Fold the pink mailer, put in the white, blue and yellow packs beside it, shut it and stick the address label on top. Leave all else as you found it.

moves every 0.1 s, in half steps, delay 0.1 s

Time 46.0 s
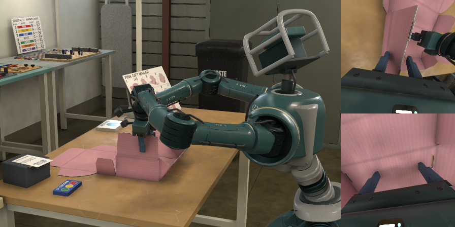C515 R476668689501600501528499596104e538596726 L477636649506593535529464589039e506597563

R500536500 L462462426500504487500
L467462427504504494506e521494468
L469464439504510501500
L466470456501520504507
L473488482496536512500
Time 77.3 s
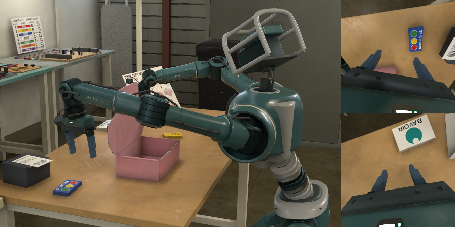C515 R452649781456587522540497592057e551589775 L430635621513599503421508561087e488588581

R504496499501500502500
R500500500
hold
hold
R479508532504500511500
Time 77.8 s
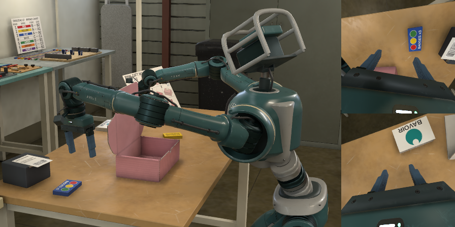C515 R453648781455587522540497592057e552589775 L431635621512599503421508561087e488588581

R457518567508500523500
R450526582510502528500
R451522580510502530500
R453522575510500528500
R456526570511500526500
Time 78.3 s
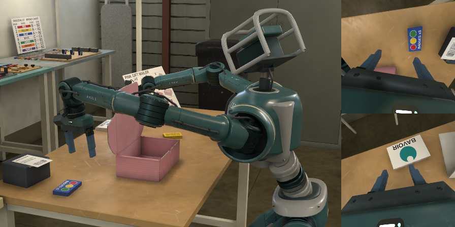C515 R442653798438573528541499591057e549599776 L431635621512599503421508561087e488588581

R465542552508502518500
R475554534
R486546515
R495528504
R500516500
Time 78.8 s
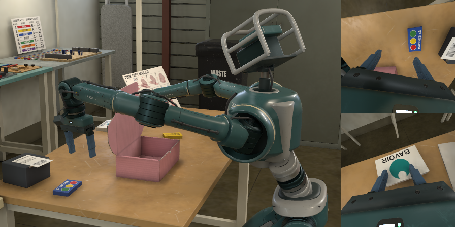C515 R435663808431565531541500591057e544609773 L431635621512599503421508561087e488588581

hold
hold
hold
R511514488
R521514476497500497500
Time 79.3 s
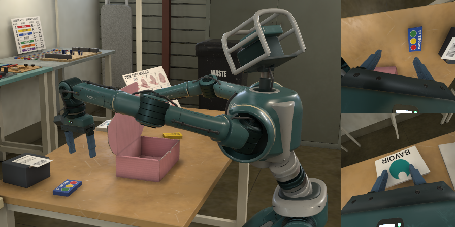C515 R435663807430564532541499591057e544608773 L431635620512599503421508561087e488588581

R537516458496498495500
R549516444e546476531
R555516437496500493500
R555512437496500493500
R553500438496500495500
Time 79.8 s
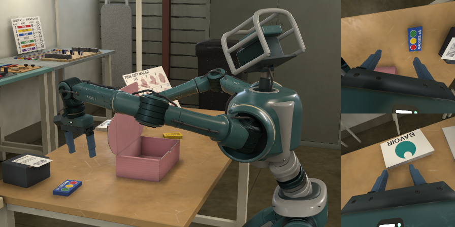C515 R447665794432567531541499591057e555602780 L431635621512599503421508561087e488588581

R555500437496500493500
R553502438495500491500
R552502436494500489500
R552500436494500487500
R553502438494500487500
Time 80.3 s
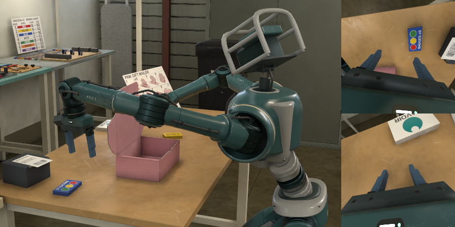C515 R461665777438573528541500591057e563599784 L431635621512599503421508561087e488588581

R553502438496500487500e511482501
R550502443496500487500e508480499
R538500456495500491500
R525496473496500495500
R512484485498500494500
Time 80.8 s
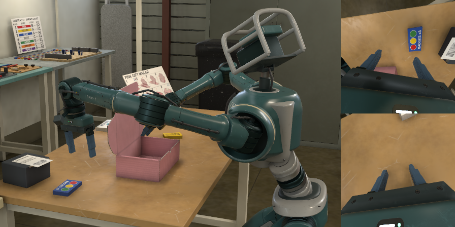C515 R472665764444579525541500591057e565595784 L431635621512599503421508561087e488588581

R503470495496504495503
R497456505487524492500
R495450510479546488510
R497462509474556486500
R496480508472558486509
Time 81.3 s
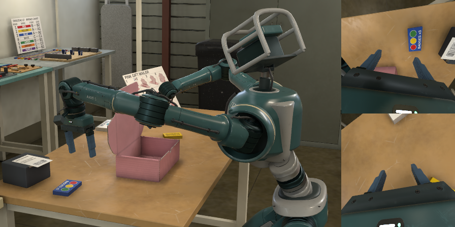C515 R472654765459587527565507575069e562590781 L431635621512599503421508561087e488588580

R496492508473558488500
R496492508475558487508e467492477
R496488508475556487500e467492477
R494486508473556488509e468498479
R494488508472558486500
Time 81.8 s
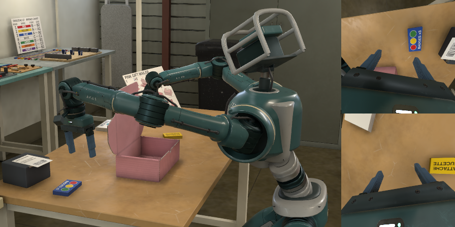C515 R471651767483597519595511528094e553589775 L431635621512599503421508561087e488588581

R494490506472558486508
R491488505475556487500
R491486505475554489507
R495490504483536493500
R499496503492518496500
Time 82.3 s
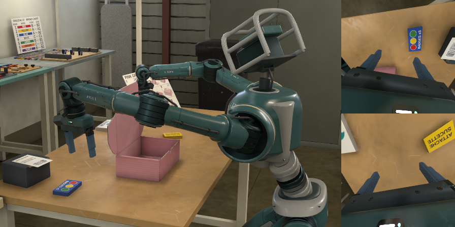C515 R469648768499600501598501479109e545591771 L431635621512599503421508561087e488588581

R500500500497506499500
R498500501
R498500501500500500500
R500500500
hold
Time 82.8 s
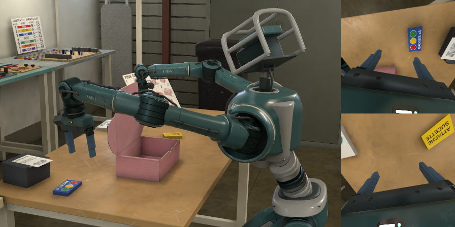C515 R469648768500600500597500476109e545592770 L431635621512599503421508561087e488588581

hold
hold
R501498502
hold
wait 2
L475518506487484511500
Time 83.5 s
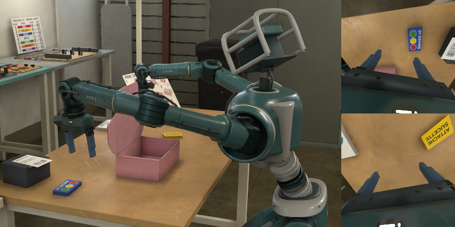C515 R470648768500600500597500476109e545591770 L431635621512599503421508561087e488588581

L450536515473468522500
R500502500 L441542518470462525500
L444540517470462525500
L456532513475468521500
L467524509482478516500
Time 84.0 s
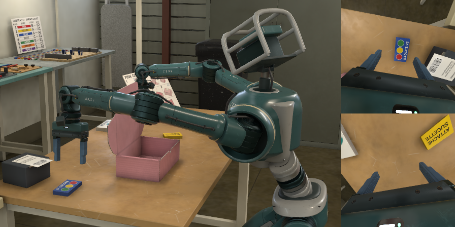C515 R470648768500600500597500476109e545591770 L417644624495598480405502532087e484590596

L482510504491488510500
L494504500
hold
L500500500
hold
hold
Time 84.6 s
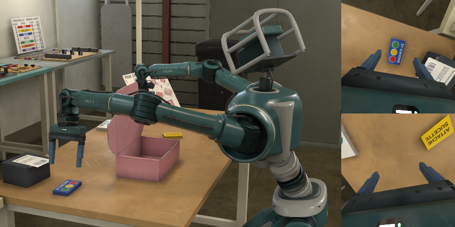C515 R470648768500600500597500476109e545591770 L415646625493597475404500527087e483591599

L500498500
hold
L500498500
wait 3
L506546500
L511588501e492528488
